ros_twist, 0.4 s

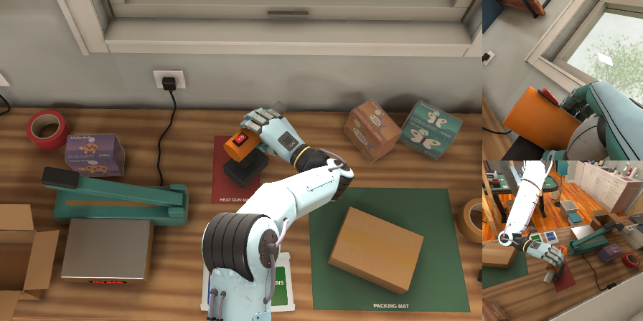R 119 -819 212, 50 -55 -67, 46 -48 74, 54, tips 15 10 125, 21 79 125, 4 79 125, -13 79 122, -27 77 109. Camera 179 -262 1230, -2 -43 -90, -100 6 0

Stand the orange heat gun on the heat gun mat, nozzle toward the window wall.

twist: {linear: {x: 0.044, y: 0.000, z: -0.013}, angular: {x: -0.01, y: -0.01, z: 0.71}}
gripper: {position: 0.039}
thumb: {thumb_x: 0.000, thumb_y: 0.000, thumb_z: 0.000}
index: {index_x: 0.000, index_y: 0.000, index_z: 0.000}
middle: {middle_x: 0.000, middle_y: 0.000, middle_z: 0.000}
ring: {ring_x: 0.000, ring_y: 0.000, ring_z: 0.000}
little: {little_x: 0.000, little_y: 0.000, little_z: 0.000}
